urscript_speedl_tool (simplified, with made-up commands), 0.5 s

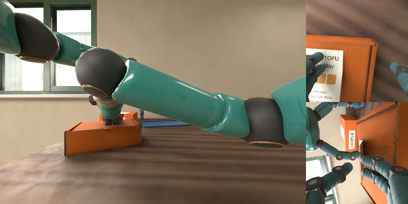R -142 36 368, -28 34 90, 11 94 -32, 13, tips 0 -16 145, 12 15 147, -12 15 146. L -116 66 473, -6 100 0, 93 5 38, 112, tips 0 65 145, 12 -64 147, -12 -64 146. Base. Head 0 0. Camera 158, 0 0 100, 100 0 0

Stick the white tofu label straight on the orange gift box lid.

right: speedl(in_tool([-0.001, 0.005, 0.003, -0.14, 0.00, -0.01]), a=5)
right: rq_move(227)
right: set_thumb([0.000, 0.000, 0.000])
right: set_index([0.000, 0.000, 0.000])
right: set_middle([0.000, 0.000, 0.000])
left: speedl(in_tool([0.000, 0.002, 0.028, 0.00, 0.00, 0.00]), a=5)
left: rq_move(28)
left: set_thumb([0.000, 0.000, 0.000])
left: set_index([0.000, 0.000, 0.000])
left: set_middle([0.000, 0.000, 0.000])
set_base([0.000, 0.000, 0.000])
set_head([0.00, 0.00])
